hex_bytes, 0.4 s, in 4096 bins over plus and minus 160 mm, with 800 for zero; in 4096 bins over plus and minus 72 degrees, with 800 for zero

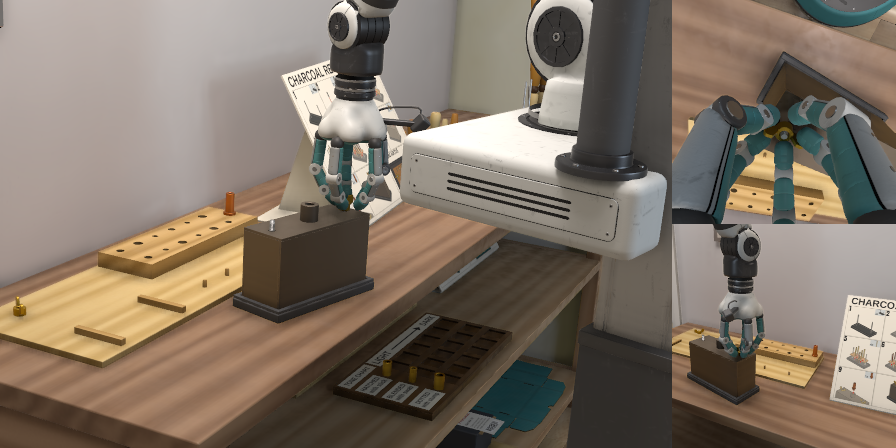R 44 440 1593, 1 100 0, -90 1 -43, 24, tips 0 -20 147, 19 -7 147, 12 16 147, -12 16 146, -20 -6 147. Base. Camera 580, 2 29 96, 100 -6 0

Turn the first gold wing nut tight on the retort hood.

8248377F67F57FFD06DA3800800800800800800800800800800800800800800800800800800
